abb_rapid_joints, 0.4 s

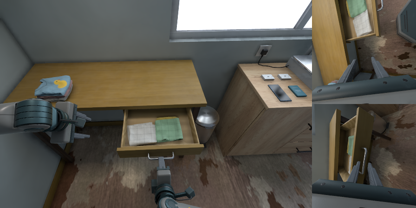R joints 4 21 -76 128 -42 -94 -21, 382 -40 790, 79 -1 -61, -61 0 -79, 30. L joints 76 64 -94 142 48 -76 -8, 486 267 949, 42 -8 -90, -90 1 -43, 58. Torso joints 766. Base. Head -3 49. Camera 131 -2 1489, 66 -3 -75, -5 -100 0
T_ROB_R: MoveAbsJ [4.4,20.8,-75.7,127.9,-41.9,-93.6,-21.0], vmax, fine, tool0;
T_ROB_R: g_MoveTo 30.1;
T_ROB_L: MoveAbsJ [75.7,63.8,-94.4,142.0,47.8,-75.9,-7.9], vmax, fine, tool0;
T_ROB_L: g_MoveTo 58.3;
Set_torso [766.4];
Set_base [0.0,0.0,0.0];
Set_head [-2.9,48.7];

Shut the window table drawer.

T_ROB_R: MoveAbsJ [4.9,21.0,-75.1,126.9,-40.9,-92.5,-20.5], vmax, fine, tool0;
T_ROB_L: MoveAbsJ [75.6,63.7,-94.4,142.0,47.8,-76.0,-7.8], vmax, fine, tool0;
Set_base [-0.1,0.0,0.0];
